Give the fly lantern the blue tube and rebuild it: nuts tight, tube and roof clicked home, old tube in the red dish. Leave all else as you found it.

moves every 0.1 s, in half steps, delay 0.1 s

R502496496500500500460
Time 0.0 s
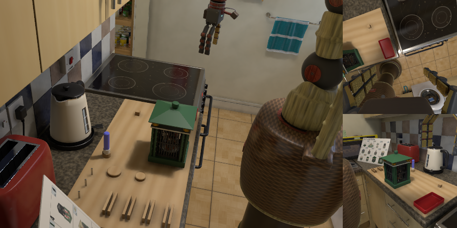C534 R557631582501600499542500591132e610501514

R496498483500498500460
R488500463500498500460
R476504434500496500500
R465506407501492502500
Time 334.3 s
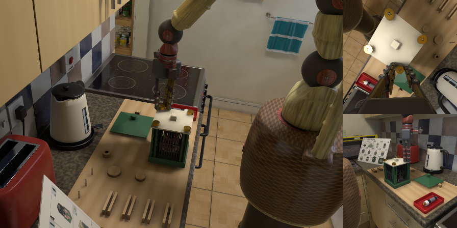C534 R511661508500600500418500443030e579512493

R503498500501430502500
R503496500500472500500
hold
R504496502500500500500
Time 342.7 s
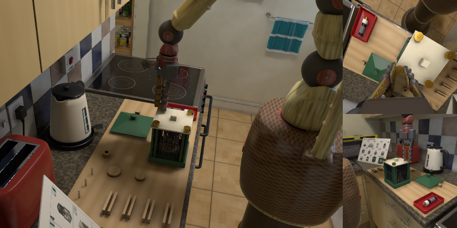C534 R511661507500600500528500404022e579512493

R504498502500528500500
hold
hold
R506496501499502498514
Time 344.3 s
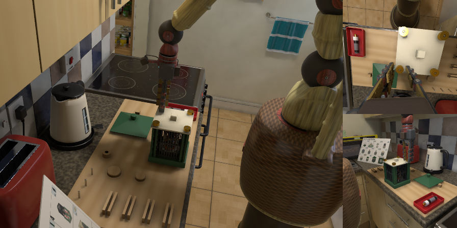C534 R511661508500600500501500400036e579512493

R503498500500386500500
R503498500503386500500
R504496502503386500500
R503496500500384500500
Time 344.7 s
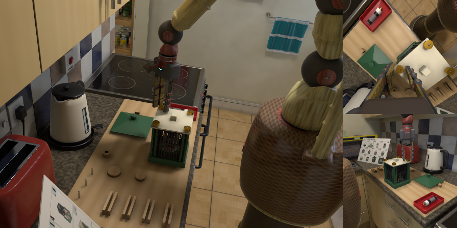C534 R511661508500600501573500432036e579513493

R504496502500384500500
R503498503500392500500
R503496503500432500500
R503496500500474500500
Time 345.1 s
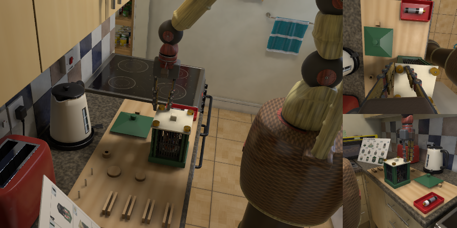C534 R511661508500600500600500503036e579513493

hold
R503498500500500500476
hold
hold
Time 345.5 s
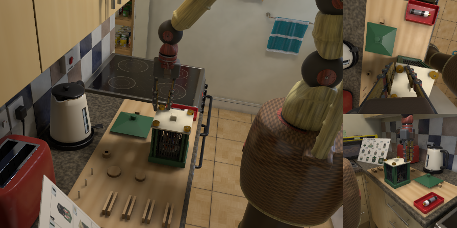C534 R511661508500600500600500508036e579513493

hold
hold
hold
hold
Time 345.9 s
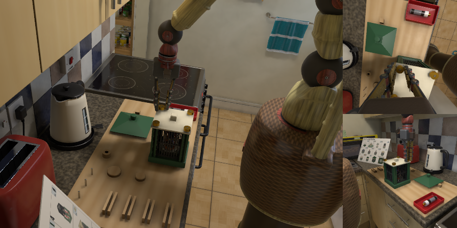C534 R511661508500600500600500508023e579513493

R503496500
hold
hold
R503496500500508500500
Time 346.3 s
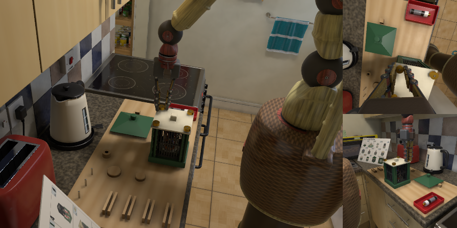C534 R511661508500600500600500508022e579513493

R503496500500546500500
R503496500498588501500
R503496503498612501500
R505496503498620501500
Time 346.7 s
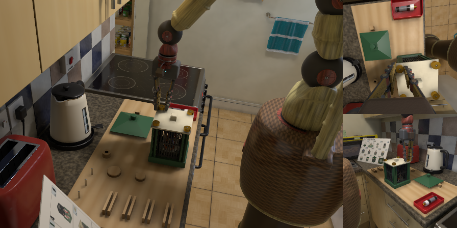C534 R511661507500600500595500468023e579513493

R503496500498618501500
R504496502500618500500
R505496503500618500500
R504496502500612500500
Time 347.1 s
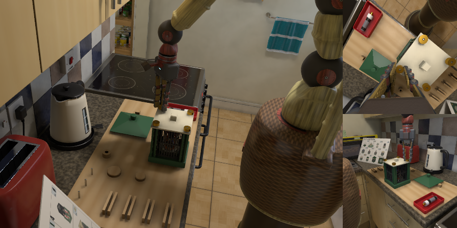C534 R511661508500600500540500408022e579513493

R501496502500572500500
R504496502
hold
R506496501500502500500
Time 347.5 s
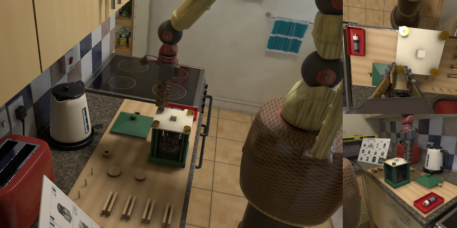C534 R510661508500600500500500400022e579513493

R506496501500502500514
hold
hold
hold
hold
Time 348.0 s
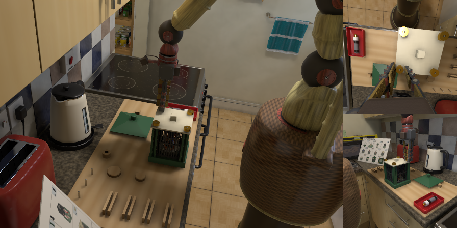C534 R511661508500600500499500400031e579512493

hold
hold
hold
hold
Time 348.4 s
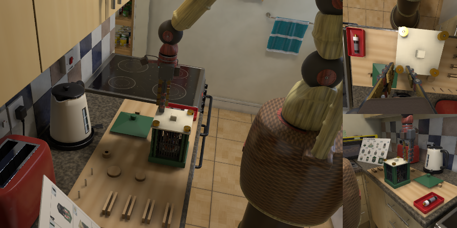C534 R511661508500600500499500400036e579512493

R504486502500484500504
R504474502500466500500
R506460498500442500500
R512454490500422500500
